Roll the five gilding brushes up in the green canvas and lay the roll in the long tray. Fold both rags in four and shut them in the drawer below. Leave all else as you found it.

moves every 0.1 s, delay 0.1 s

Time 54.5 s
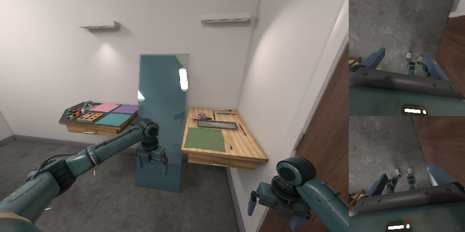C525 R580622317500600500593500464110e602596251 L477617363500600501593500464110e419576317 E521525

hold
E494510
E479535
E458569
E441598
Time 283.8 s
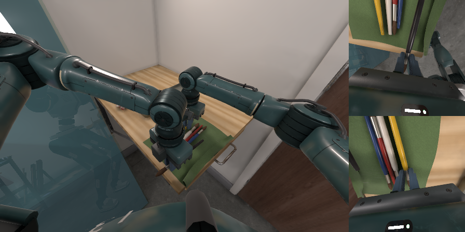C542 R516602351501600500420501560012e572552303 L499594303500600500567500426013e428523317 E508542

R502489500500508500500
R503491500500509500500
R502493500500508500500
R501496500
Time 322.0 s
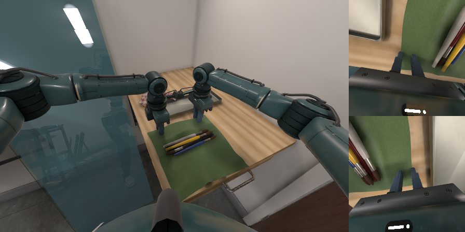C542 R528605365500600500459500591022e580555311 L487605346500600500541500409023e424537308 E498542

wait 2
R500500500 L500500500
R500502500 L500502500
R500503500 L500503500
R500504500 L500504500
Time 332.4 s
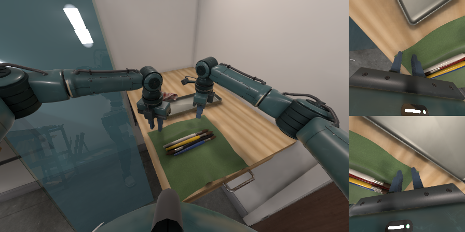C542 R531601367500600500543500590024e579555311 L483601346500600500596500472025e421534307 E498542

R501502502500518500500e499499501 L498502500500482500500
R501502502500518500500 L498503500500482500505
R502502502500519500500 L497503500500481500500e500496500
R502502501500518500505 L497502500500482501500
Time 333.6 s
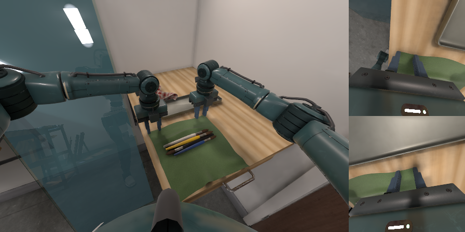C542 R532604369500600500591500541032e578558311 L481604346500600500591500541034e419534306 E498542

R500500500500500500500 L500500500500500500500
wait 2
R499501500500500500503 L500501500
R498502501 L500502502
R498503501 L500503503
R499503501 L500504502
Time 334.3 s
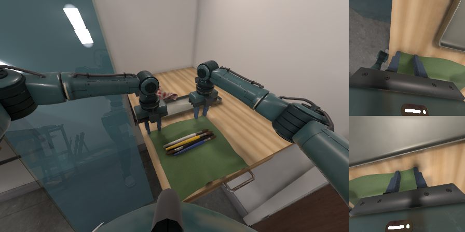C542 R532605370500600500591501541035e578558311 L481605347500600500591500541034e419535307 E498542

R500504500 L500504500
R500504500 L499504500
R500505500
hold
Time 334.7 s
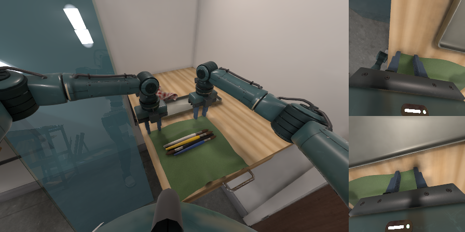C542 R532605370500600500591500541035e577558311 L481605347501600500591500541034e419535307 E498542

R500504500500500500493 L500504500500500500495
R499504500 L501504501
R498504499499500500492 L502504501500500500490
R498504499 L502504501500500501496
R498504499500500500497 L502504501500500501497
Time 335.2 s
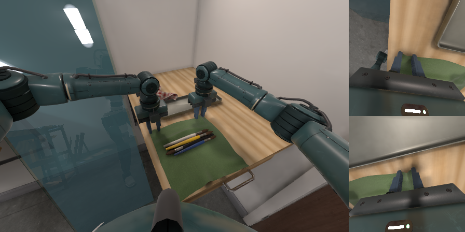C542 R531605370500600500591500541024e577558311 L481605348500600500591499541023e420535307 E498542

R498504499500500500500 L502503501
R498504499499500500495 L502503501499500500495
R497504499 L502504501
R498504499500500500495 L502504501500500500496
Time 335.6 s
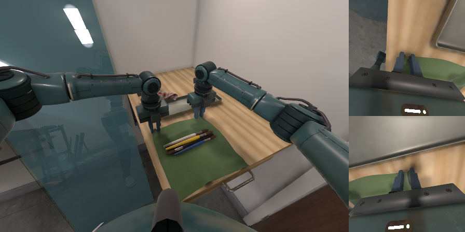C542 R530605369500600500591500541016e577558311 L482605348500600500591500541016e421536307 E498542

R498504499 L502503501
R498504499500500500497 L502504501500500500497
R497504499 L502504502
R498504499499500500497 L502503501499500500497
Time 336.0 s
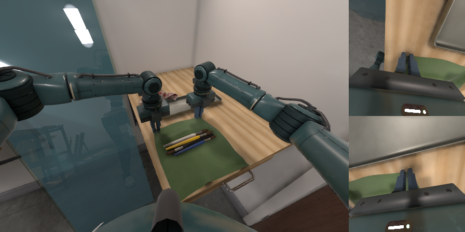C542 R529605369500600500591500541007e576558311 L483605348500600500591500541008e422536308 E498542

R498504499 L502504501
R498504499 L502504501
R497504498 L503504501
hold
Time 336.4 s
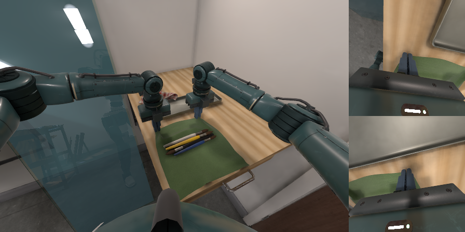C542 R529605369500600500591500541002e576558311 L484605349501600500591500541002e423536308 E498542

hold
hold
L500503500
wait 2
R499501500501500501500 L501500500502500501500
R499497500503500501500 L501496500504500502500
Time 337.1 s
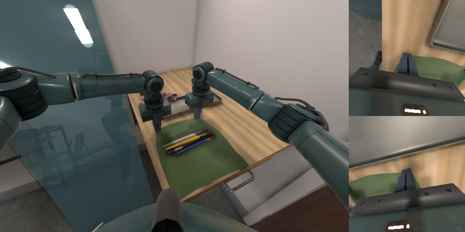C542 R528605368500600500591500541002e576559311 L484605349500600500591500541002e423536308 E498542

R500491498506500502500 L501491498506500503500
R501486496508500504500 L502486496508500503500
R503485494509500504500 L503485494509500504500
R504487493508500504500 L503486493509500504500
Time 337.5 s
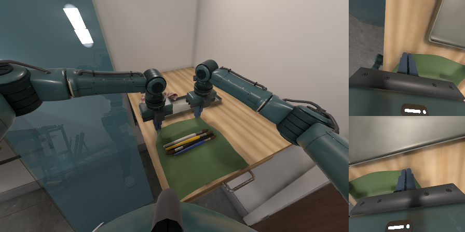C542 R529600367495599511591500541002e583559309 L485600347495599511591500541002e422531307 E498542

R503487493508500504500 L503487492508500504500
R504487492508500504500 L503486492508500504500
R504487492508500504500 L504487491508500504500
R504487491508500504500 L504488491508500504500
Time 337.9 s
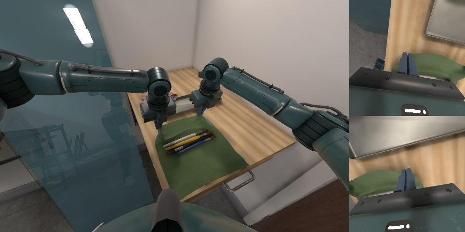C542 R530595363490597523591500541002e592560305 L487594344490597523591500541002e423526307 E498542

R505489490508500504500 L505489490508500504500e506485499
R505491489508500504500 L505490489508500504500
R506492488508500503500 L506491488508500503500
R505492488508500503500 L505493488508500503500
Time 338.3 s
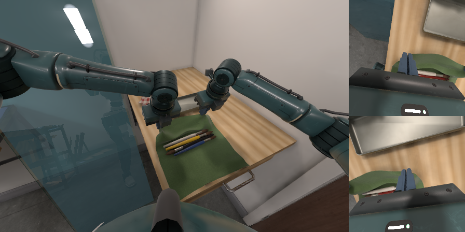C542 R532591359485593534591500541002e600561300 L489590339485593534591500541002e426521306 E498542

R505493488508500504500 L505493488508500504500
R506495487508500504500 L506495487507500504500
R507496486507500503500 L507496486507500503500
R506497487506500503500 L506497487507500503500
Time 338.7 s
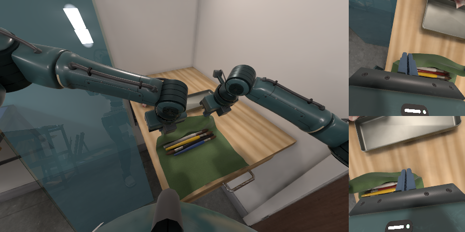C542 R535588353480587544591500541002e608562294 L491588334480587544591500541002e431518307 E498542

R504498489505500502500 L504498489505500503500
R503499492504499502500 L504498492504500502500
R502499496
hold
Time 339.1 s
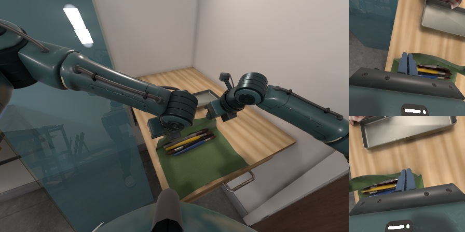C542 R536587350477584549591500542002e612563290 L493587330478584550591500541002e434517307 E498542

hold
hold
R502500498502501500500 L500500496501500501500
R504499495503501501500 L501499493503500501500
R506499492505501502500 L502499490505500502500
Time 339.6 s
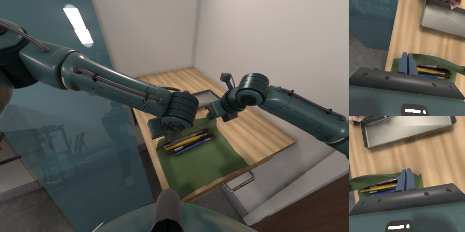C542 R537587349477583551591500541002e614563288 L493587329477583550591500541002e436516307 E498542

R507499490506500503500 L503499488506499503500
R507501489506500503500 L504501487506499503500e518495500
R507503489507500503500 L505504488507500503500
R505505489507500503500 L504506489507500503500
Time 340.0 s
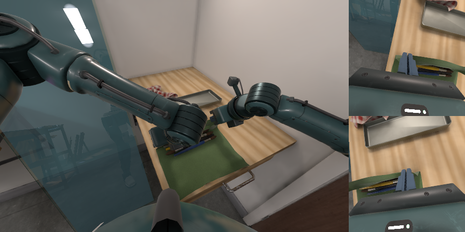C542 R539587345474578557591500541002e620563281 L494587325474578557591500542002e443515307 E498542

R505507489506500503500 L505507489506500503500
R505508490506500503500e513497480 L504507490506500503500
R505509490506500503500 L504509490506500503500
R504510491506500502500 L504510490506500503500
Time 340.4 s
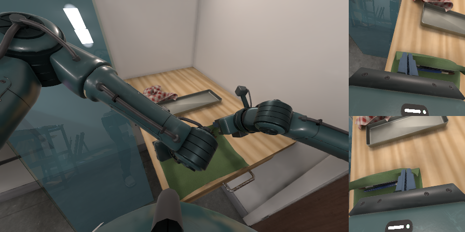C542 R542590341471571565591500541002e625563272 L496590320471571565591500542002e451517308 E498542

R503511492505500502500 L504510492505500502500
R503509494504500502500 L502509494504500502500
R502507496503500501500 L501507496503500501500
R501503498502500501500 L501504498
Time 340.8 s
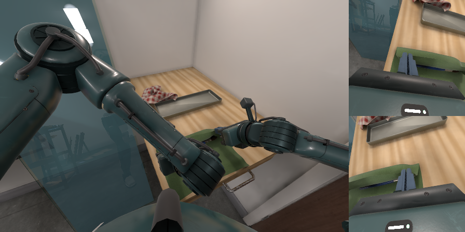C542 R543594338469565569591500541002e627563267 L498594317468565569591500542002e458520308 E498542

hold
R500500500
hold
hold
R501501500501500500500 L500501499501500501500
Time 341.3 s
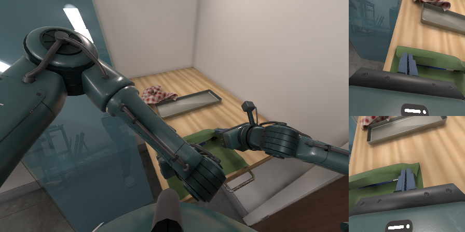C542 R543595337469564570591500541002e628563266 L498595317469564570591500542002e458520308 E498542

R501503499 L501502498502500501500
R502505498503500501500 L501504498503500502500
R502506498504501502500 L501506497503500502500
R502505497504500502500 L501506497503500502500
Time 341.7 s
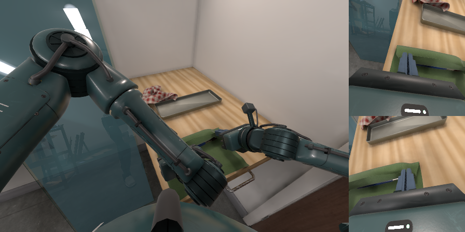C542 R543596337468562572591500541002e628563264 L498596316467562572591500541002e462522307 E498542

R501504498503500501500 L501505498503500502500
R501502499
hold
R500500500
